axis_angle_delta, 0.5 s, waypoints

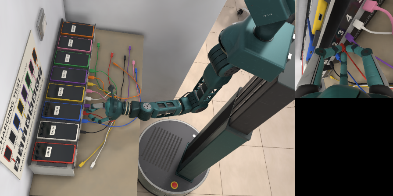R 484 269 65, 78 33 -54, -49 -21 -84, 13, tips 0 -15 152, 13 8 152, -13 7 152. Base. Camera 205 733 1228, 7 -49 -87, -89 -42 17

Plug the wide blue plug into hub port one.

position: -1.0 -0.3 1.9; rotation: 0.76 0.05 0.65 0.6; gripper: 1.4; thumb: 0.0 0.0 0.0; index: 0.0 0.0 0.0; middle: 0.0 0.0 0.0
base: 0.0 0.0 0.0
